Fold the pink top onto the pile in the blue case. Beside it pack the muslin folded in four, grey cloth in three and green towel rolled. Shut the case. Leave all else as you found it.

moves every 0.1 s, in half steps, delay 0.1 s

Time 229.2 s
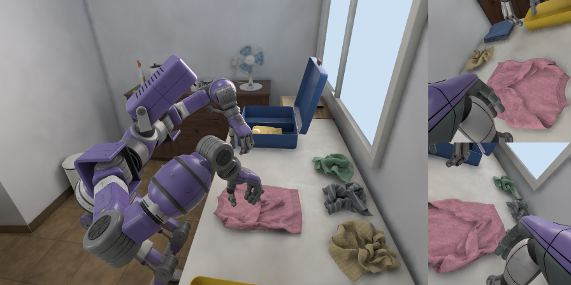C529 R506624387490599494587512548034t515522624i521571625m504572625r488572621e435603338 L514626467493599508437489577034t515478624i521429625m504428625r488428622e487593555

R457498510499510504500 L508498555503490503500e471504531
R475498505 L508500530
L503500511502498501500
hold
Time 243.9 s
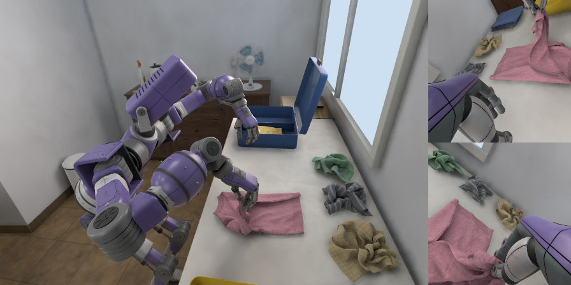C529 R513633393500600500599500487000t515537625i522549625m504548626r488547622e440600340 L522626481491599511437486577030t515476624i521430625m504431625r488430622e483596560

R500500500
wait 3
R491502503
R481502509
R471504512
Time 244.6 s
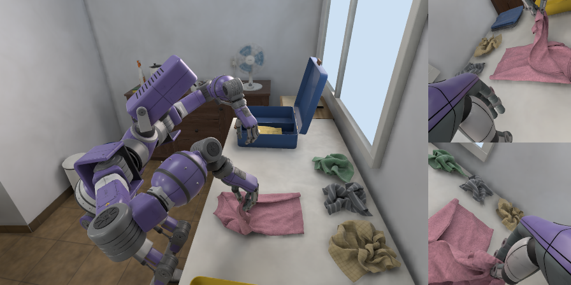C529 R512634394500600500599500487000t515537625i522549625m504548626r488547622e439600340 L522626481491599511437486577030t515476624i521430625m504431625r488430622e483596560

R467504513
R471504512
R478502510
R488502505
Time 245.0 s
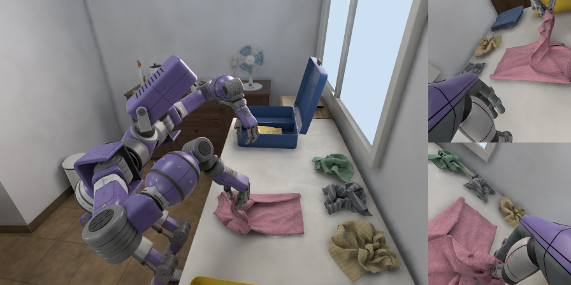C529 R506634396500600500599500487000t515537625i522549625m504548626r488547622e437600339 L522626481491599511437486577030t515476624i521430625m504431625r488430622e483596560

hold
R500500500
hold
hold
R507494513500498500500
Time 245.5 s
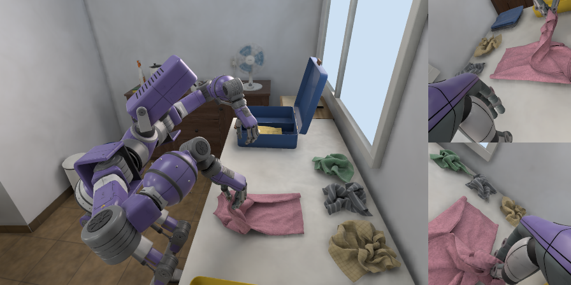C529 R505634397500600500599500487000t515537625i522549625m504548626r488547622e437600339 L522626481491599511437486577030t515476624i521430625m504431625r488430622e483596560

R515486526500496500500
R522482538500494500500
R524482545501494498500
R522484549501494498500e542482526
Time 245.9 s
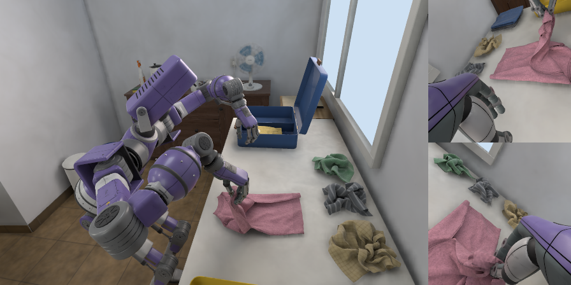C529 R509632402500600500600500490000t515537625i522549625m504548626r488547622e445598343 L522626481491599511437486577030t515476624i521430625m504431625r488430622e483596560

R522486551500492500500e543478530
R519490554500490500500
R516494555500490500500
R512500554500488500500
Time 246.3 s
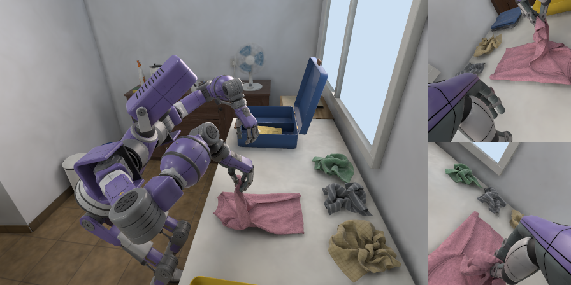C529 R512629412500600500600500495000t515537625i522550625m504548626r488547622e451595348 L522625481491599511437486577030t515476624i521430625m504431625r488430622e483596560

R512502556503484499500
R509504557503482499500
R508506555500484500500
R505506545500488500500e525492527
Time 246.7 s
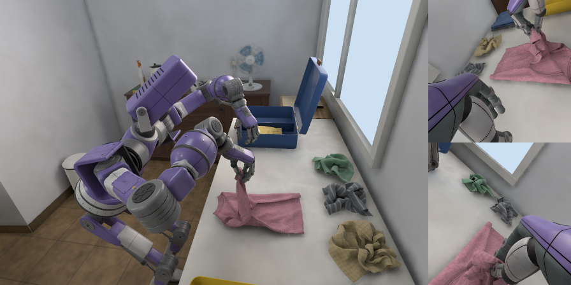C529 R515630425500600501600500507000t515537625i522549625m504548626r488547622e461595355 L522626481491599511437486577030t515476624i521430625m504431625r488430622e483596560

R502506534500490500500
R500504519
hold
hold
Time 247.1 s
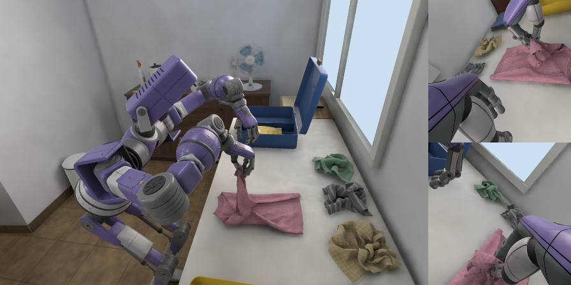C529 R515631431500600500599500513000t515537625i522549625m504548626r488547622e463594358 L522626481491599511437486577030t515476624i521430625m504431625r488430622e483596560

hold
R501498511500496500500 L498498506
R501498523500494500500 L496498513
R501496536500490500500 L496500520
R500496540500490500500 L495500524
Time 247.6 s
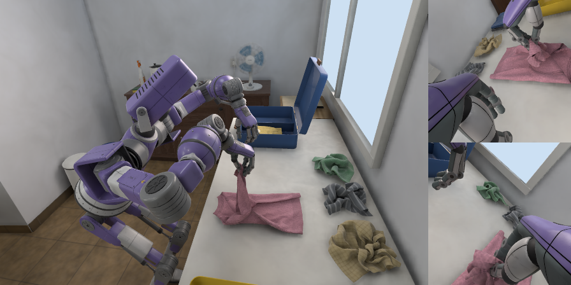C529 R516631433500600500599500515000t515537625i522549625m504548626r488547622e464594359 L521625482491599511437486577030t515476624i521430625m504431625r488430622e482596561

R499498535500492500500 L494500519
R500498527500492500500 L496500513
R502498515 L498500508
hold
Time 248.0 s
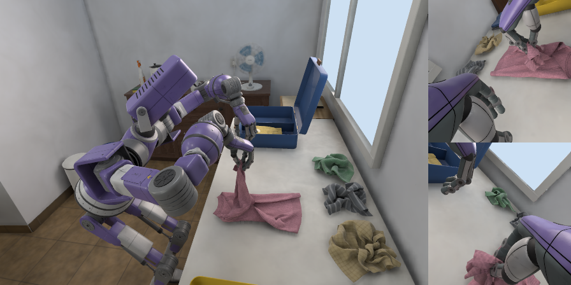C529 R516630441500600500598500521000t515537625i522549625m504548626r488547622e468593364 L520625486491599511437486577030t515476624i521430625m504431625r488430622e479597564

hold
hold
hold
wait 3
R506514506
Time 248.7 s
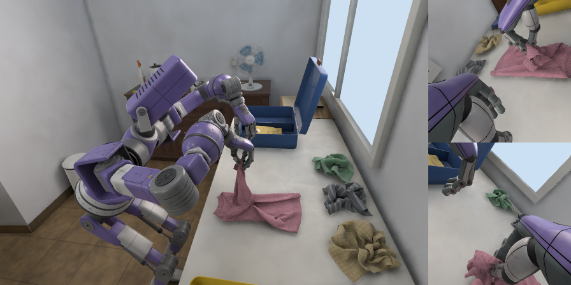C529 R516630441500600500598500522000t515537625i522549625m504548626r488547622e468593364 L520625486491599511437486577030t515476624i521430625m504431625r488430622e479597564

R515530511500498500500
R525544514500496500500
R531550514500494500500e515522513
R537548507500494500500
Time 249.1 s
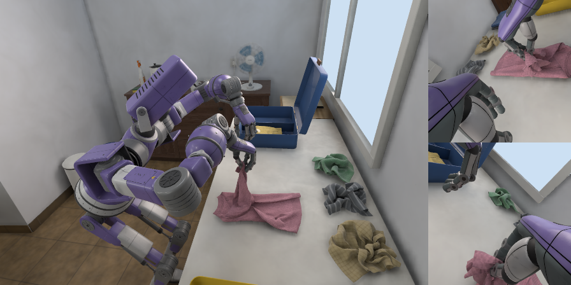C529 R519635443500600500597500523000t515537625i522549625m504548626r488547622e470596366 L520625486491599511437486577030t515476624i521430625m504431625r488430622e479597564

R543544497500492500500
R549536484500490500500
R552528474500490500500
R550520467501490498500
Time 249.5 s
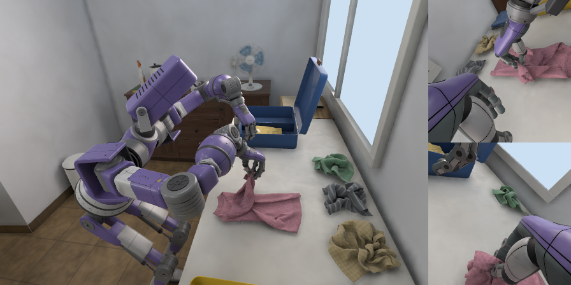C529 R529645442499600500595501530000t515537625i522549625m504548626r488547622e472603366 L520625486491599511437486577030t515476624i521430625m504431625r488430622e479597564

R550518461501490498500
R545516457500492500500
R543518455500490500500e493510489
R538522453500490500500
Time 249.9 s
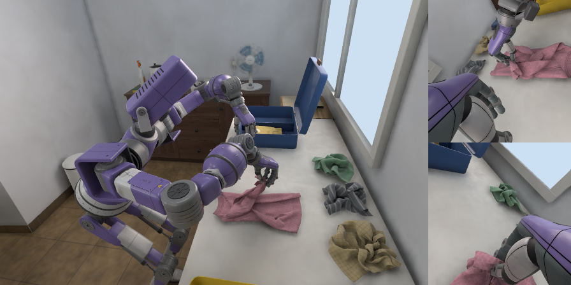C529 R538648435500600500594500535000t515537624i522550625m504548626r488547622e471606365 L520625486491599511437486577030t515476624i521430625m504431625r488430622e479597564

R533526449501490498500
R526528445501490498500
R520528448501492498500
R514522454500494500500
